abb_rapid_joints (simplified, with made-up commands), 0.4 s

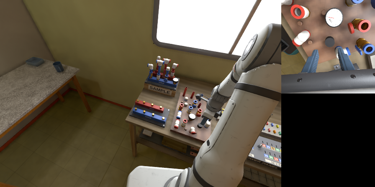R joints 26 29 123 0 29 -81, 450 -189 83, -1 0 -100, 82 -57 -1, 42. Torso joints 574. Base. Camera 4 156 743, 69 5 -72, 8 -100 0
MoveAbsJ [25.8,28.7,122.8,-0.4,28.9,-80.5], v10, fine, tool0;
g_MoveTo 42.4;
Set_torso [573.6];
Set_base [0.0,0.0,0.0];

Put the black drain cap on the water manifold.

MoveAbsJ [25.5,30.6,122.2,-0.5,27.6,-80.1], v30, fine, tool0;
Set_base [0.2,0.0,0.0];
